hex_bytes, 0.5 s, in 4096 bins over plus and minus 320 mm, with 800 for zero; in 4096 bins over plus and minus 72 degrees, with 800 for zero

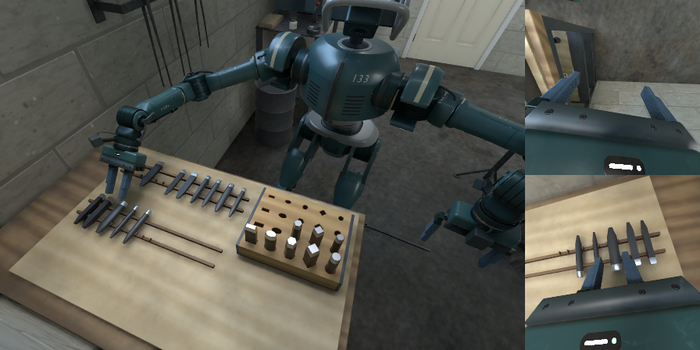R -400 577 457, -25 71 -66, -94 -1 35, 34. L 446 550 279, 0 100 0, 85 0 -53, 110. Base. Camera 664, 1 74 67, 100 -1 0

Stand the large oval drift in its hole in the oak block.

7DE8068267FF804814B08800800800800800800000800800800
